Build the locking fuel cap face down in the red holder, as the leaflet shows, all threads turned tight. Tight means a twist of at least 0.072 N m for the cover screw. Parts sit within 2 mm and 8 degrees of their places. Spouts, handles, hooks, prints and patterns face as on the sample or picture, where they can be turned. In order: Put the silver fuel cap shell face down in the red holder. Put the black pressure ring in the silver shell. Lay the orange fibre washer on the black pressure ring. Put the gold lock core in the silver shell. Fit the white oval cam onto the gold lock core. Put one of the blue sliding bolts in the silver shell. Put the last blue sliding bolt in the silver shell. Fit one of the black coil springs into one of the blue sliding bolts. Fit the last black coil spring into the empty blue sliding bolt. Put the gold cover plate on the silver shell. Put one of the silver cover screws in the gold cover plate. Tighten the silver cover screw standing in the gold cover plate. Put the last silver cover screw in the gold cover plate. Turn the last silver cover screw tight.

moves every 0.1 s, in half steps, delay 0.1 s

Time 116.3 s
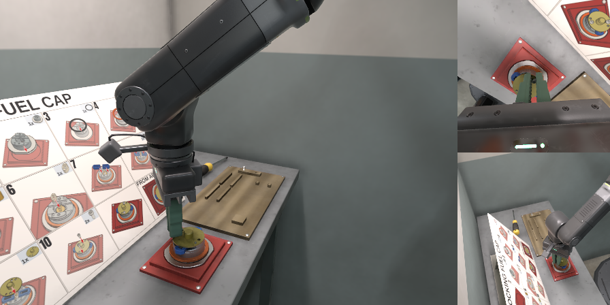C521 R479578353500600500470500595008e540455326

R503498507500614500500
R505498507500614500500
R505498507500614500500
R507498506500612500505
R508498503500604500500
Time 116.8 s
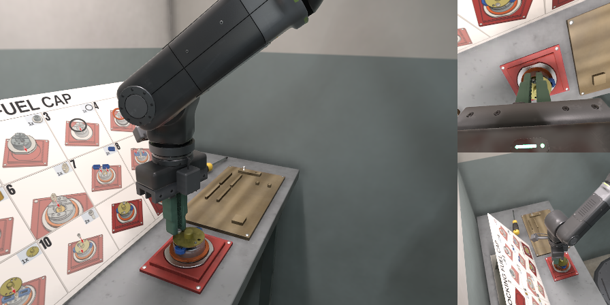C521 R480579355500600500569500572008e540455327

R507498502500584500500
R503498501500514500500
R499498498501442502500
R497498497501404502500
R498498494500392500500
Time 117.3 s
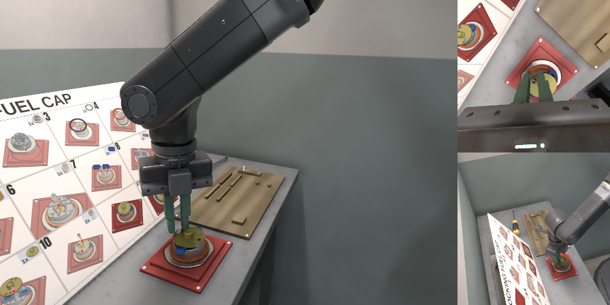C521 R480578355500600500593500536013e540454327

R498500494500388500500
R498500494500386500500
R500498494502386499500
R502498495502388499495
R504498494500396500500
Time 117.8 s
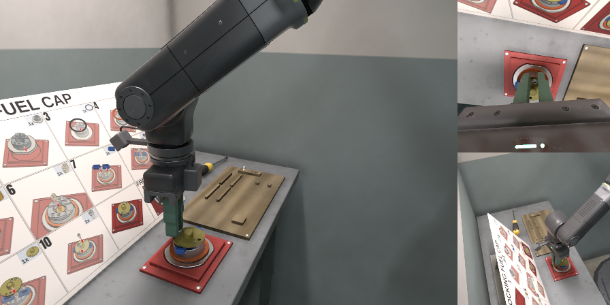C521 R479579354500600500516500599013e540455326

R505498496500416500500
R502498499500484500500
R501498502500556500500
R502498506500596500497
R503498507500610500500
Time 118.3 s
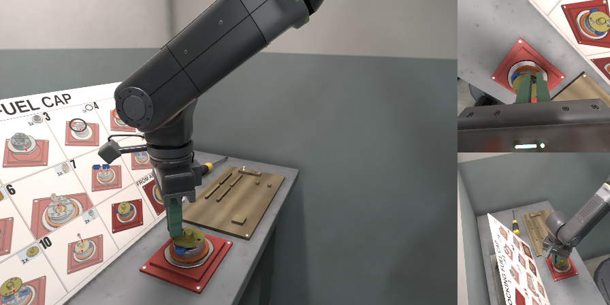C521 R479579353500600500462500592008e540455326

R503498507500614500500
R505498507501614502500
R507498506501614502500
R506498504498612501506
R508498503498604501500
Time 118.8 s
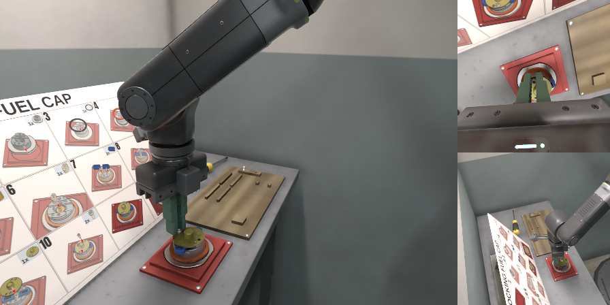C521 R480579355500600501569500572007e540455326

R507498502500584500500
R504498500500514500500
R499498498500442500500
R497498497500406500500
R496498495500392500500
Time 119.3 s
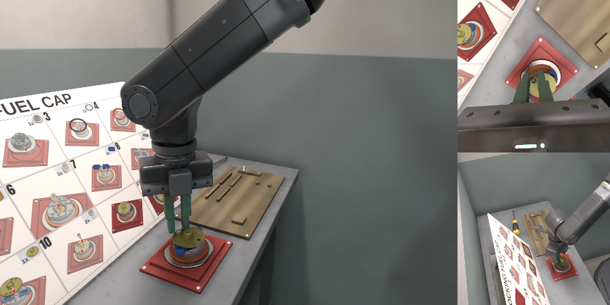C521 R480578355500600500590500544013e540454327

R498498494500386500500
R500498494500386500500
R500498494501386502500
R502498495501388502494
R504498494500396500500
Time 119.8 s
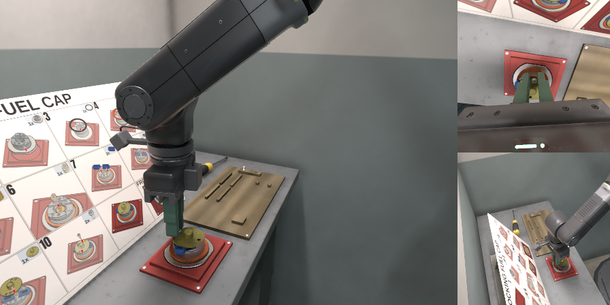C521 R479578353500600500505500600013e540455326

R502500495500416500500
R502500499500486500500
R501500504500558500500
R502500506500596500500
R503500507500610500500
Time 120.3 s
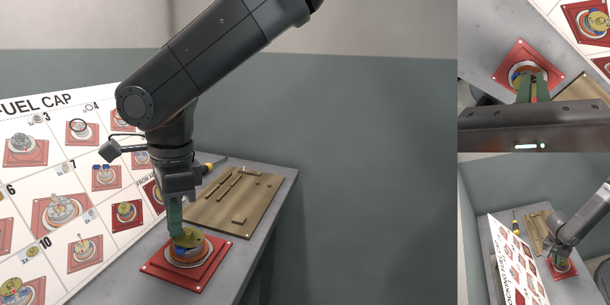C521 R479578353500600500470500595008e540455326

R503500507500612500500
R505500507500614500500
R505500507500614500500
R507500506500612500505
R508500503501604502500
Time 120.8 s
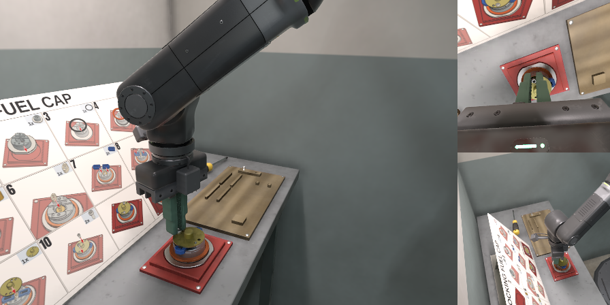C521 R480578355500600500569500572008e540455327

R507500502501584502500
R503500501500514500500
R498498501500442500500
R497498497500404500500
R498498494500392500500
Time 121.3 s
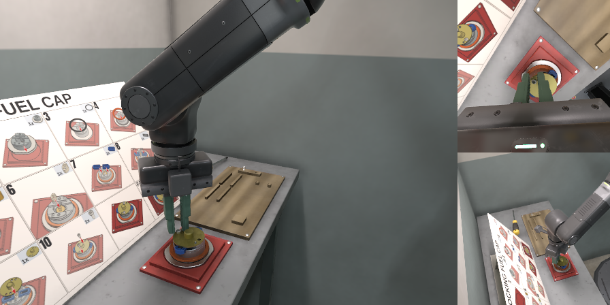C521 R480579355500600500590500544013e540455327

R498498494500388500500
R500498494500386500500
R502498493500386500500
R502498493500390500494
R502498495500408500500
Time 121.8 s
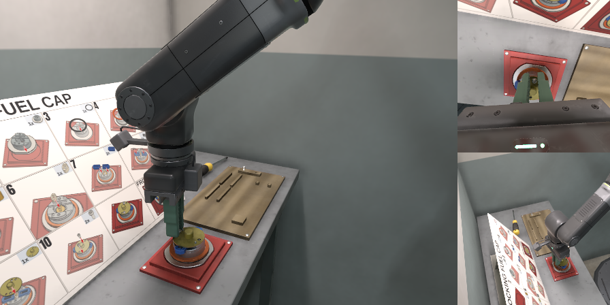C521 R479579353500600500505500600013e540455326

R503498497500432500500
R504498499500462500500
R502498499
hold
hold
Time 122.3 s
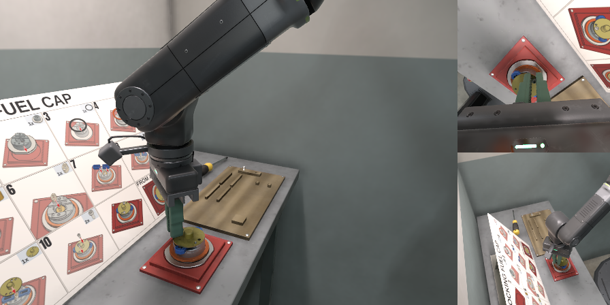C521 R480578353500600500453500588008e540455326

hold
hold
R503498501501526502500
R501498504501556502500
R502498506500584500500
R502498506500604500500
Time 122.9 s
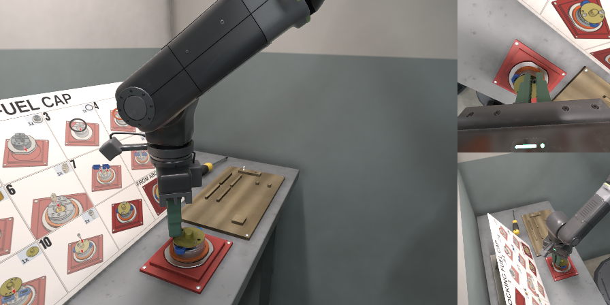C521 R479579353500600500481500598008e540455326

R503498507500612500500
R505498507498614501500
R507498506498614501500
R507498506500612500505
R508498503500604500500
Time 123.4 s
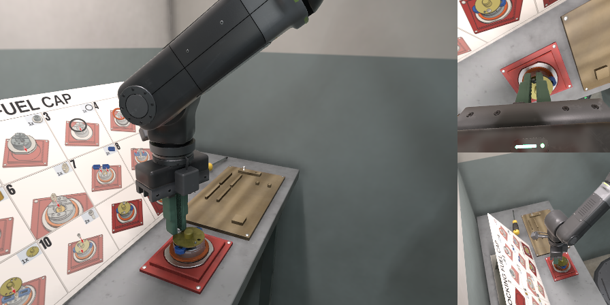C521 R480579355500600500577500564008e540455327

R507498502500582500500
R503498501500514500500
R499498498500444500500
R499498496500406500500
R498498494500390500500
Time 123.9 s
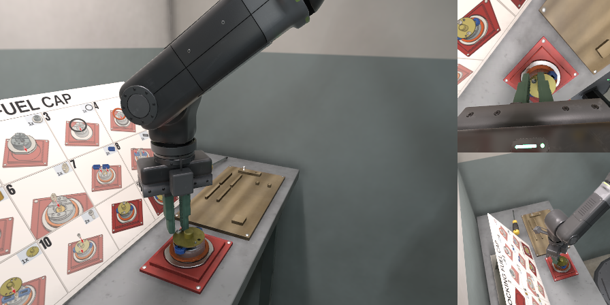C521 R480578355500600500585500552013e540455327

R498500494500386500500
R498500494500386500500
R500498494500386500500
R502498493501388502495
R502498495501396502500
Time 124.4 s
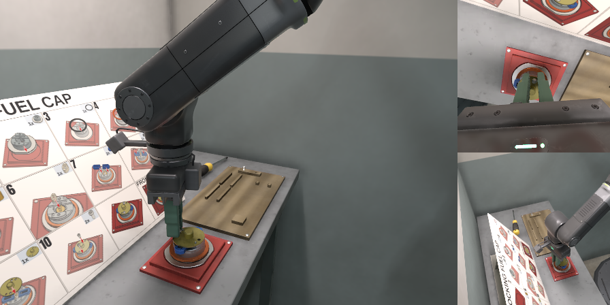C521 R479579353500600500494500600013e540455326

R505498496500416500500
R504500499500486500500
R501500504500558500500
R502500506500596500500
R502500506500608500497
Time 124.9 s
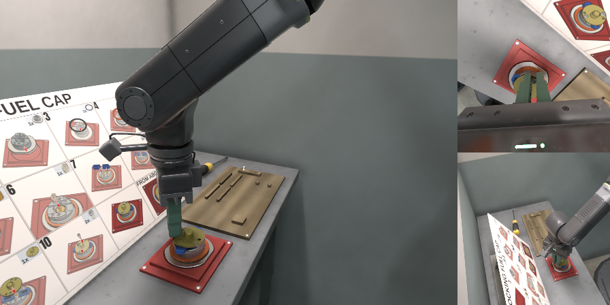C521 R479579353500600500480500598008e540455326

R505500507500612500500
R505500507498614501500
R507500506498616501500
R508498505500614500506
R508498503500604500500
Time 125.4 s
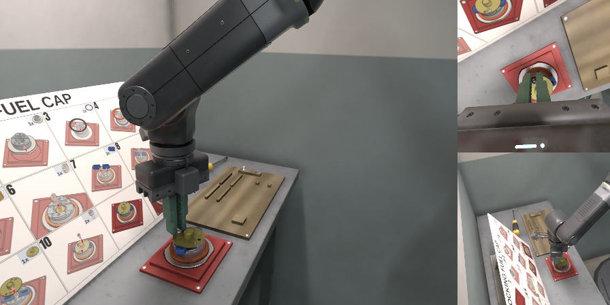C521 R480579355500600500577500564008e540455327

R507498502500582500500
R503498501500514500500
R499498498500444500500
R497500497500404500500
R497500497500390500500
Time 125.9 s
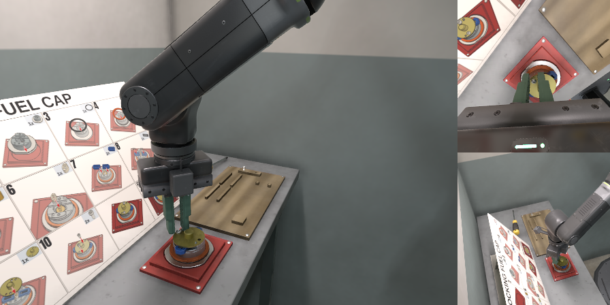C521 R480579355500600500585500552014e540455327

R498498494500386500500
R500498494500386500500
R500498494500386500500
R502498493500388500494
R502498495500396500500
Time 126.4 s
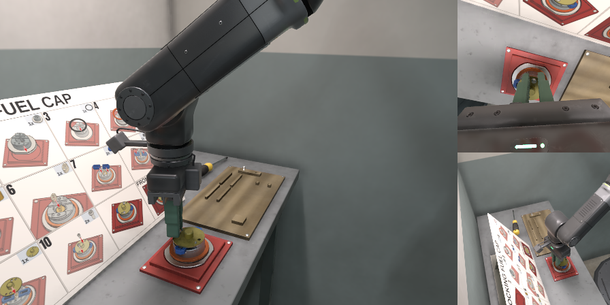C521 R479579353500600500494500600014e540455326

R503498497500418500500
R502498499501486502500
R501498504501556502500
R502498506500596500497
R502498506500610500500
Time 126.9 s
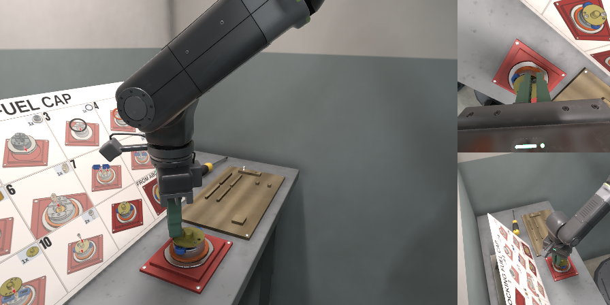C521 R479579353500600500479500598008e540455326

R502498506500612500500
R505498507498614501500
R507498506498614501500
R507498506500612500506
R508498503500604500500
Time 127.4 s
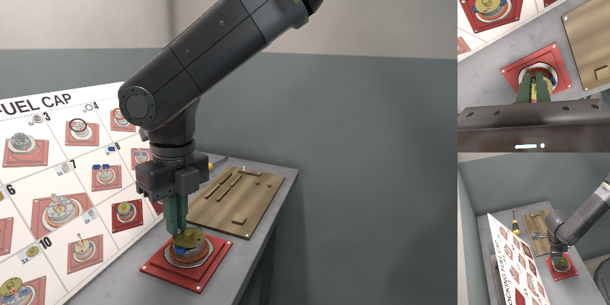C521 R480579355500600500577500564008e540455327

R507498502500584500500
R503498501500516500500
R499498498500442500500
R497500497500404500500
R497500497500390500500
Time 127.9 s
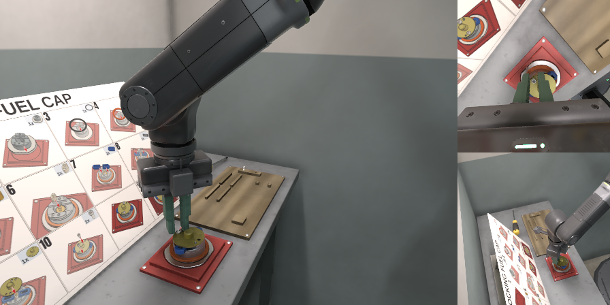C521 R480579355500600500585500553014e540455327

R498498494500386500500
R500498494500386500500
R500498494500386500500
R502498493500388500494
R504498494501396502500
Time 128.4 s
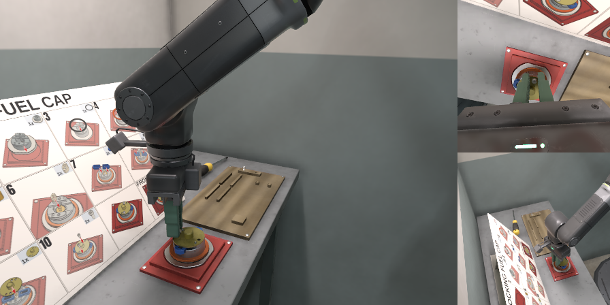C521 R479579353500600500494500600014e540455326

R505498496501418502500
R502498499500486500500
R501498504500556500500
R502498506500596500497
R502498506498610501500
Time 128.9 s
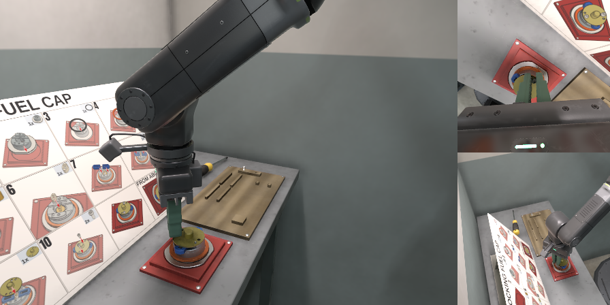C521 R479579353500600500479499598008e540455326

R503498507498614501500
R505498507500614500500
R507498506500614500500
R506498504500612500506
R508498503500604500500
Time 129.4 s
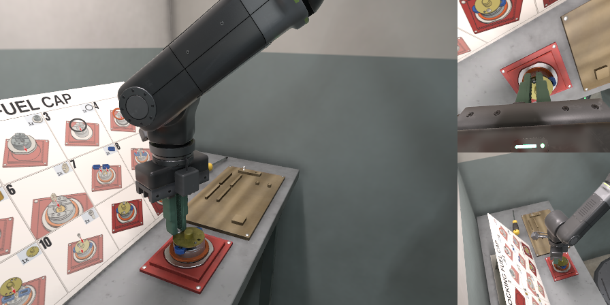C521 R480579355500600500577500564007e540455327

R507498502498582501500
R503498501498514501500
R499498498500444500500
R497498497500406500500
R496498495500390500500
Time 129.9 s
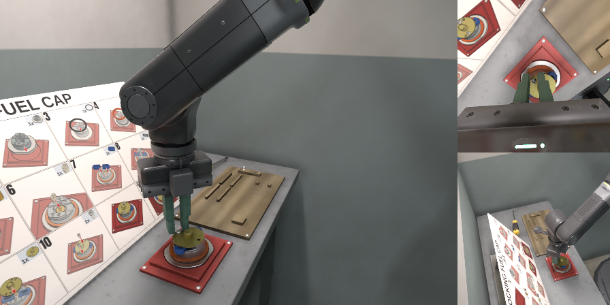C521 R480579355500600500590500544013e540455327

R498500494500386500500
R500498494501386502500
R502498495501386502500
R502498495500390500494
R502498495500408500500
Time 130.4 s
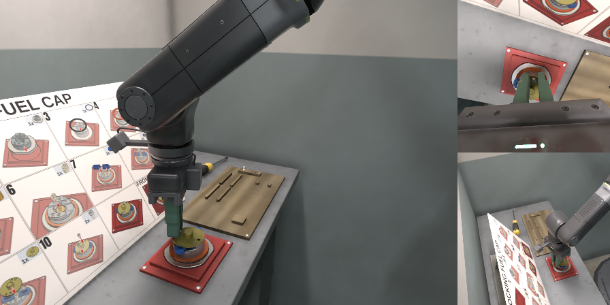C521 R479579353500600500494500600013e540455326

R502498495500432500500
R503498497500464500500
hold
R503498501500498500500
R503498501500500500497
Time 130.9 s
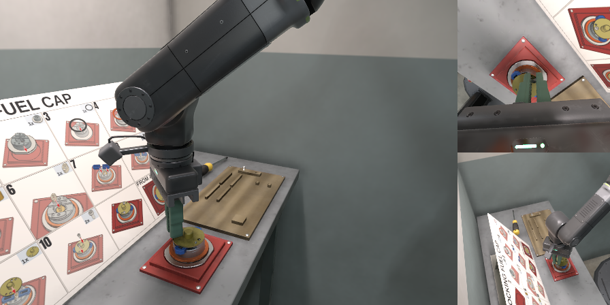C521 R479579353500600500454500589008e540455326

hold
hold
R503498501500526500500
R501498504500556500500
R502498506500584500500
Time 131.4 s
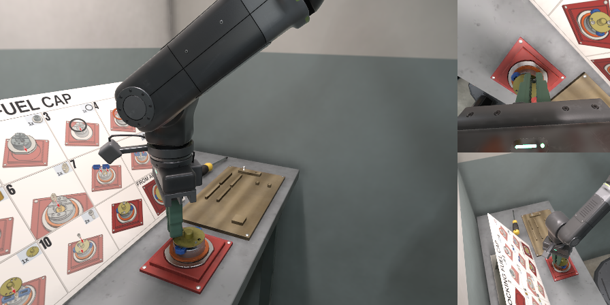C521 R479579353500600500466500594008e540455326

R502498506500604500500
R502498506500612500500
R505498507500612500500
R505498507500614500500
R507498506500612500506
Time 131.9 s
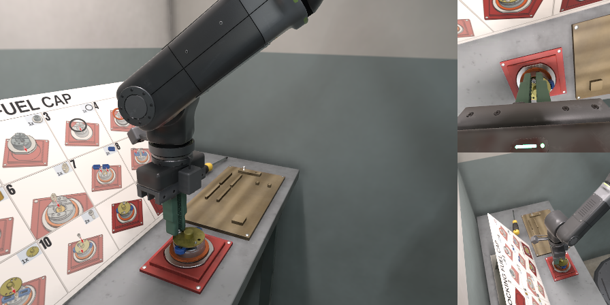C521 R480579354500600500561500579008e540455326

R508498503501604502500
R507498502501584502500
R503498501500514500500
R497500499500442500500
R497500497500404500500
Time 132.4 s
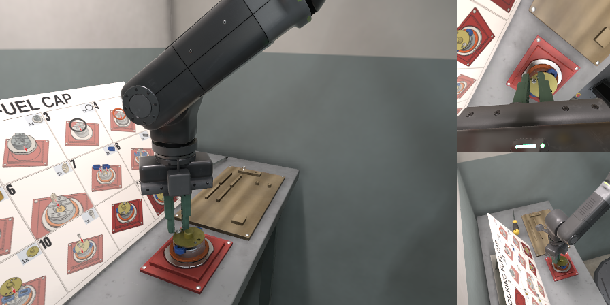C521 R481578355500600500596500530014e540454327

R498498494500392500500
R500498494500388500500
R500498494500386500500
R500498494502386499500
R502498495502388499494
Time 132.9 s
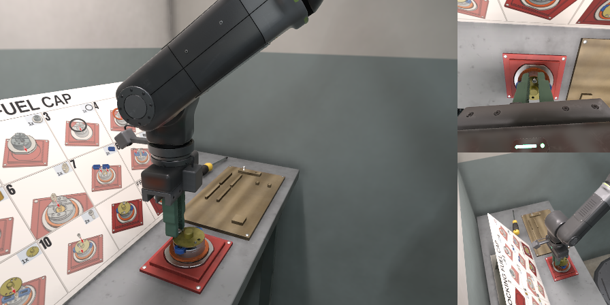C521 R479579354500600500516500599014e540455326

R504498494500396500500
R503498497500416500500
R502498499500484500500
R501500502500556500500
R502498506501596502500
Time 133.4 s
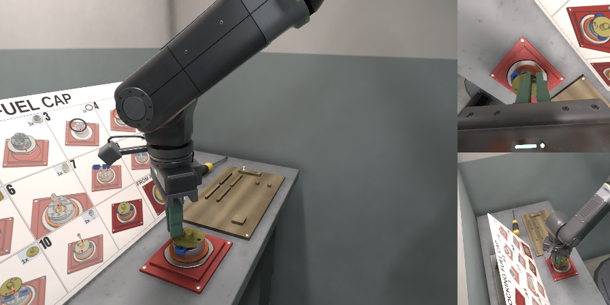C521 R479579353500600500462500592008e540455325

R502498506501610502497
R503498507498614501500
R505498507498614501500
R507498506500614500500
R506498504500612500506
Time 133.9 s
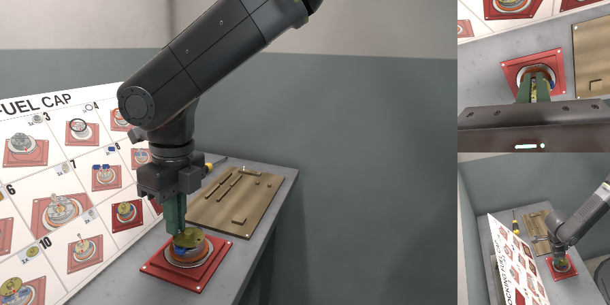C521 R480579354500600500561500579007e540455326

R508498503500604500500
R508498503500584500500
R503498501500514500500
R499498498500442500500
R497500497500404500500
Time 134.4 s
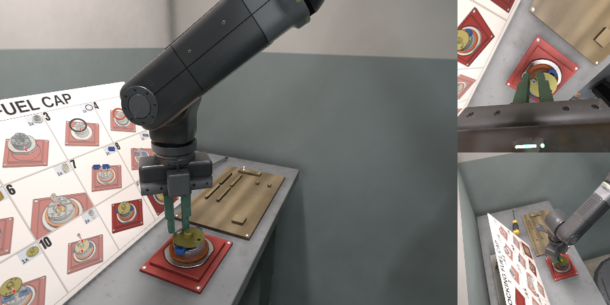C521 R480579355500600500593500536013e540455327

R497500497500392500500
R498498494500388500500
R500498494500386500500
R500498494500386500500
R502498493500388500494
